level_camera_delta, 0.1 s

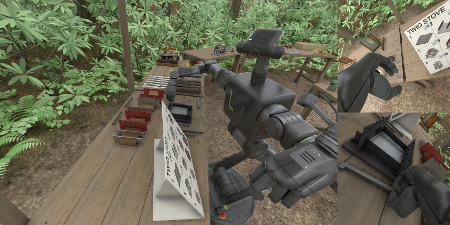R 52 635 1065, -1 100 -7, -18 -7 -98, 0, tips 17 36 106, 19 55 108, 7 44 64, -9 41 58, -21 40 52. L 227 320 183, 0 100 0, 98 0 18, 30, tips 15 -24 124, 24 -70 125, 6 -70 125, -10 -40 66, -22 -39 60. Base. Camera 644, 2 56 83, 100 -4 0

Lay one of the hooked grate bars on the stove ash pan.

R506476498500500500500t501506497i501494496m500501498r499501499l500500500 L500500500500500500500t500500500i500500500m501500500r500500500l501500500 B500500500
